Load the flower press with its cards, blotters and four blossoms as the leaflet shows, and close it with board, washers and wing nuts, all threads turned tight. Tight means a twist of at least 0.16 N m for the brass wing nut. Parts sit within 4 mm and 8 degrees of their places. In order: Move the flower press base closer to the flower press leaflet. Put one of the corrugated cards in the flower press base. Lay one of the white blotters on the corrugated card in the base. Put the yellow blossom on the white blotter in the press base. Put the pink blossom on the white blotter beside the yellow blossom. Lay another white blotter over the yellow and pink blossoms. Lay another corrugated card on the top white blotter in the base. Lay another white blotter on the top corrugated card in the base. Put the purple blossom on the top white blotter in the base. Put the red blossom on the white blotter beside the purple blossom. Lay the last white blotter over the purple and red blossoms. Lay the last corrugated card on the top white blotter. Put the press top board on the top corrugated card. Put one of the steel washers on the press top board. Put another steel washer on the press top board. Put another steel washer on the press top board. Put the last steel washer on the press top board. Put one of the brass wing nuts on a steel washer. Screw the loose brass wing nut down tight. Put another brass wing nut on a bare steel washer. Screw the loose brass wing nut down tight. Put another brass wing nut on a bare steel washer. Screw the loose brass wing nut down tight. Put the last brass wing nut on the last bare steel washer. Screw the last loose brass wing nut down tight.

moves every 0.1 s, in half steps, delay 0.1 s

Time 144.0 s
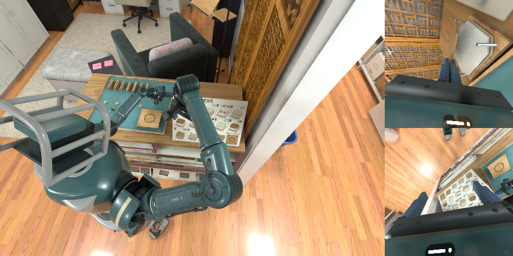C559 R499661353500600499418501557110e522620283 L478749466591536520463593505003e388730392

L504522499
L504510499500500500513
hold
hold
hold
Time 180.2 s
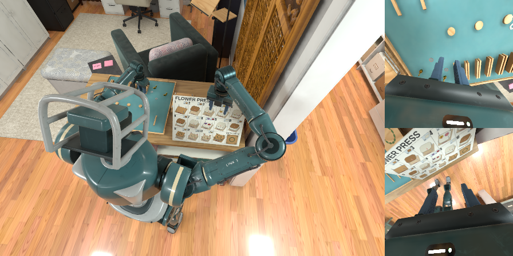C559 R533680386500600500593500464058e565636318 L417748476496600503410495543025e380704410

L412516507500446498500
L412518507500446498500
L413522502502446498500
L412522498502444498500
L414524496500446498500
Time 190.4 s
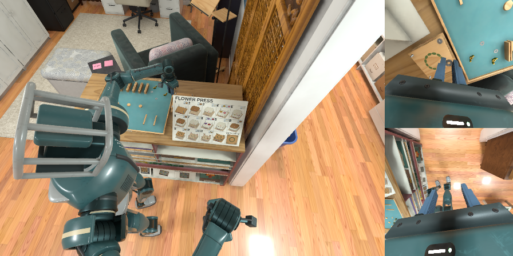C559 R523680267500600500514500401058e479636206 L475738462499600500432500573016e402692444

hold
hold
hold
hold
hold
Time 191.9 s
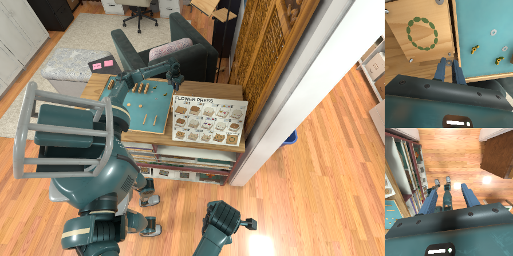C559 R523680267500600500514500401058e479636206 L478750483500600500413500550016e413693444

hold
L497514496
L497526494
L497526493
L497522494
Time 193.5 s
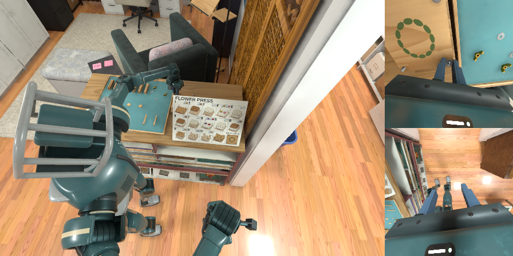C559 R523680267500600500514500401058e479636206 L477760482500600501413499550024e413697443

hold
hold
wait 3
L498502500
hold
hold
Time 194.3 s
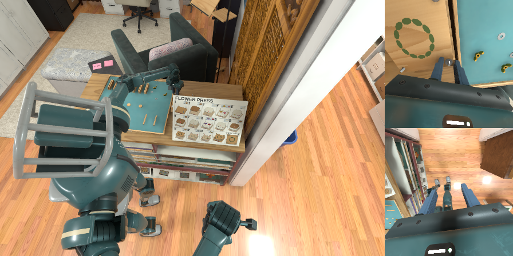C559 R523680267500600500514500401058e479636206 L477760482500600501413500550025e412697443

hold
L498470500
L492442501500504500500
L469446508498514498500e469470508
L440464515493526497500e453490499
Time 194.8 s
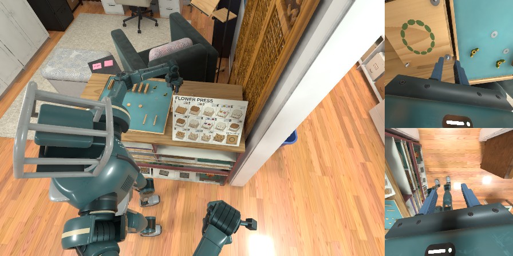C559 R523680267500600500514500401058e479636206 L474751482501600500416500554025e408692444

L421490523493530497500
L411512527496528499500
L408524530500524500500
L410530531502518502500
L408536532502516502500
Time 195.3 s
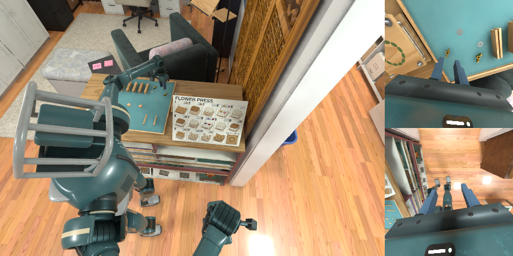C559 R523680267500600500514500401058e479636206 L450753490502600497432504573025e394697440

L410536531505514503500
L423532525505512503500
L439528520505510503500
L466516513
L489506504
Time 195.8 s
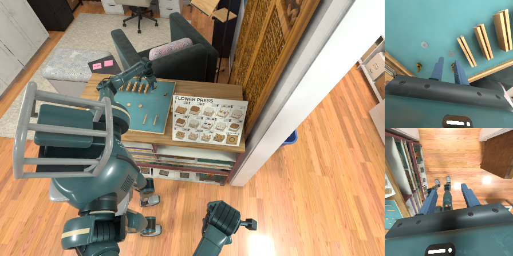C559 R523680267500600500514500401058e479636206 L431761496500600500439500580025e387700436

hold
hold
L500520498
L500540498
L500546498
L500540498
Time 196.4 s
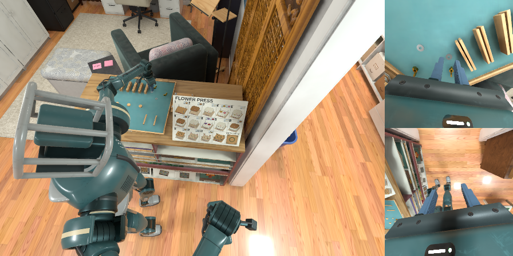C559 R523680267500600500514500401058e479636206 L431767496500600500439500579025e388703435

L500528500
L500516500
L500508500
hold
L498508500500500500493
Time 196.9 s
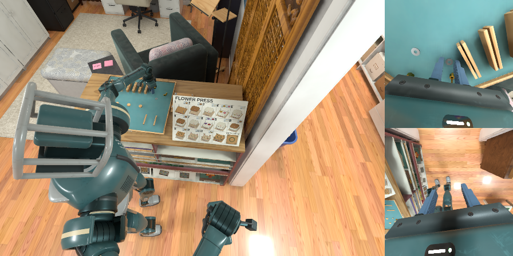C559 R523680267500600500514500401058e479636206 L431772496500600500439500579025e389704435

hold
L498508500500500500493
L498508500e496496501
L498508500500500500494
hold
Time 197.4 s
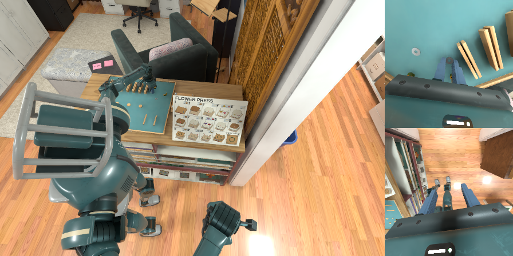C559 R523680267500600500514500401058e479636206 L431772496500600500439500580016e388703436

L498508500500500500494
hold
hold
L500482500
L506456499500496500500
L518450497500490500500
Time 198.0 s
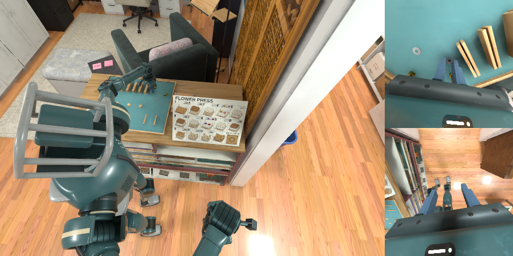C559 R523680268500600500514500401058e479636206 L432767496501600500438500579016e387702436

L526462495498482500500
L532476496496478499500
L534486496498478498500
L534492496498478500500
L536492495498478500500
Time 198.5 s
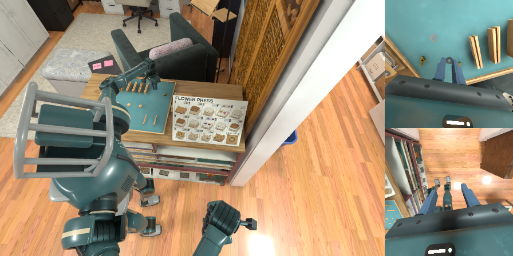C559 R523680267500600500514500401058e479636206 L441760494501600498423502564016e391700438

L540492496498478498500
L540496496498476498500
L540498496500476500500
L540500496500478500500
L542502496500478500500
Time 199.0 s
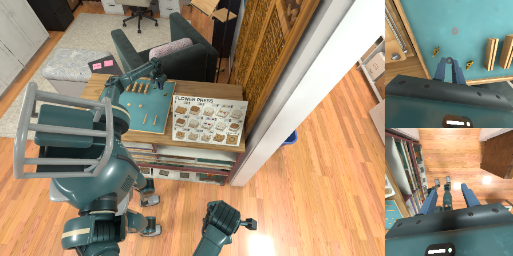C559 R523680267500600500514500401058e479636206 L451760493501600497412502547016e399699440

L544504498500478500500
L545506500502478500500
L545508500502478500500
L542512498502478500500
L543514500502476500500
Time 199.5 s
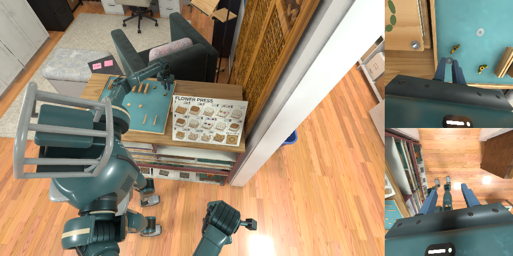C559 R523680267500600500514500401058e479636206 L463762493501600499404501527016e409701441

L541518500502478502500
L535524502502482502507
L520528500502490500500
L508528500502496498509
L500524500500500500500
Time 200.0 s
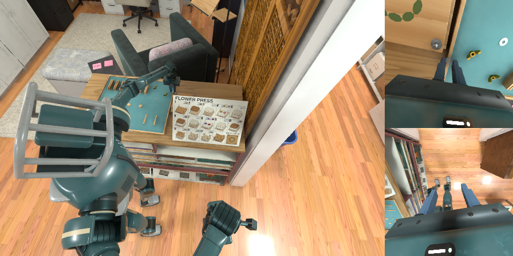C559 R523680267500600500514500401058e479636206 L471768493501600500401501513016e418705440

L500518500
hold
L500504500
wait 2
L500500500500500500504
L500496500
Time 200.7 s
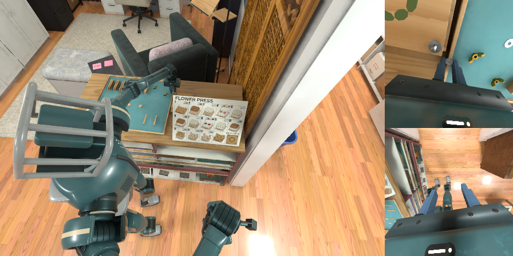C559 R523680267500600500514500401058e479636206 L471770493501600500401501514016e419705439

L502486500
L502472500
L504448499
L506424499
L511410496
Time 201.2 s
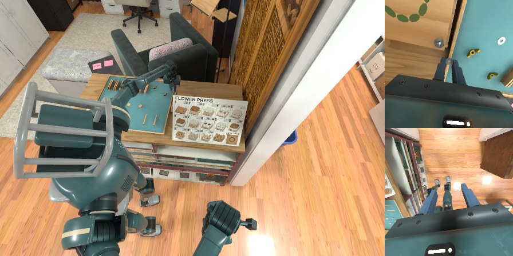C559 R523680267500600500514500401058e479636206 L472759493501600500401501514016e417701441

L519406490e501462514
L532408488
L546416483498502498500
L563432476494504499500
L576452471492506500500
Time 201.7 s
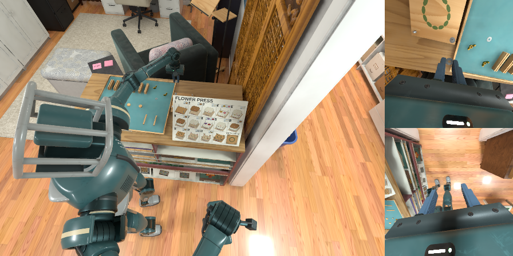C559 R523680267500600500514500401058e479636206 L482735489501600498401501515016e424694443

L585484468494506499500
L586516470
L574548474502498500500
L557570481506494501500
L539574489506494501500
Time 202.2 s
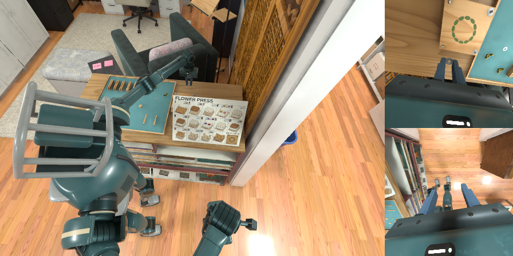C559 R523680267500600500514500401058e479636206 L503742481500600497401501516016e444696437

L522562496506496499500
L508536499506498499500
L502512500502498500500
hold
hold
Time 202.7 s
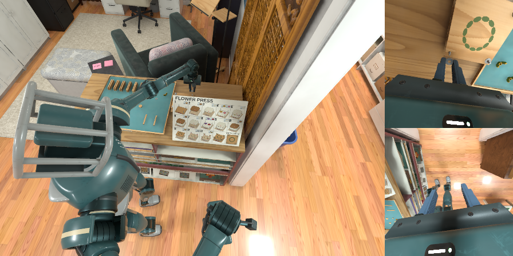C559 R523680267500600500514500401058e479636206 L506751480501600500401501513016e446699435

L499512496
L499522494
L501522494
L501518496
L500516498
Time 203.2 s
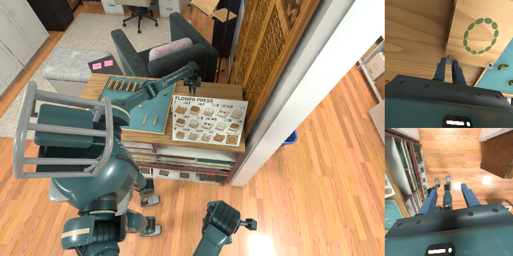C559 R523680267500600500514500401058e479636206 L506755479501600500401501513016e446701434

L500512498
L500510498
L500510500
hold
hold
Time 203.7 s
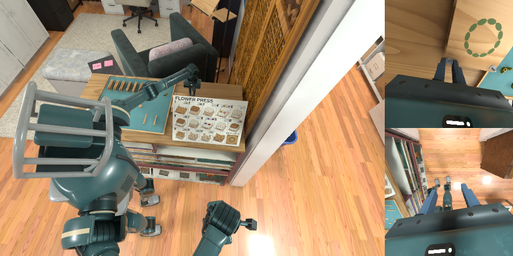C559 R523680267500600500514500401058e479636206 L506758479501600500401501513016e446702434

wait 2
L500506500
L500512500500500500510
L500508500500500500509
L500502500
hold
